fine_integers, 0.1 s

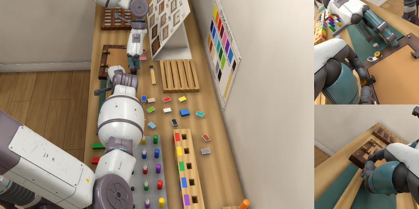R 463 167 12, 2 23 -97, 15 96 23, 0, tips 44 96 117, 40 136 149, 7 50 80. L 572 262 25, 0 -1 -100, 33 94 -1, 9, tips 24 -37 134, 26 -78 135, 9 -55 93. Base. Camera 285 -734 988, 25 60 -76, 94 -34 4
46310,16690,1163,2407,31061,3692,0,4433,9570,11718,3959,13594,14946,730,4959,7998,57241,26193,2452,-5329,-30957,211,861,2391,-3747,13353,2642,-7819,13529,883,-5478,9297,0,0,0

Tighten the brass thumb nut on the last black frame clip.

46246,16239,-869,2334,31165,2242,0,4481,9561,11765,3688,11145,15585,727,4960,7987,57498,25948,2351,-5343,-30933,232,807,2361,-3845,13328,2655,-7725,13511,883,-5478,9307,14,7,-3
